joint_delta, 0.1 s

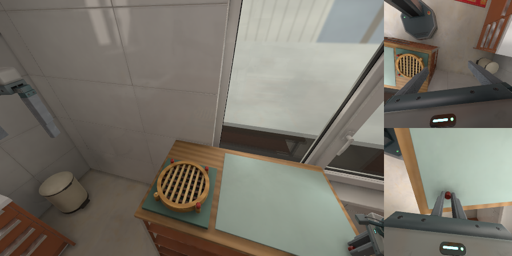R joints 81 102 -122 108 -103 50 -46, 261 -657 26, 0 -1 -100, 82 -57 0, 21. L joints 128 67 -99 108 113 -110 44, 475 424 500, 0 0 -100, 0 100 0, 128. Torso joints 798. Base. Camera 140 -7 739, 81 -6 -59, -7 -100 0

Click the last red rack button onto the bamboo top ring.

R502506509506501511498479 B500500500
